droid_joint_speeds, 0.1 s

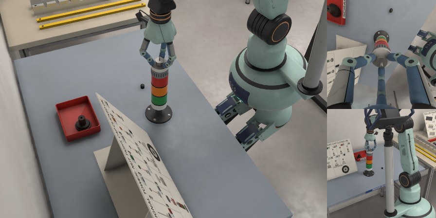R joints -8 3 96 -1 70 -163, 425 56 1032, 0 1 -100, -99 16 1, 32, tips 0 -24 146, 21 12 147, -21 12 147. Torso joints 166. Base. Camera 769 804 1712, -29 -61 -74, -91 41 2

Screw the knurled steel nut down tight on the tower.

[0.00, -0.01, 0.01, 0.00, 0.00, 0.08, 0.84, 0.000, 0.000, 0.000, 0.000, 0.000, 0.000, 0.000, 0.000, 0.000, 0.000, 0.000, 0.000, 0.00]
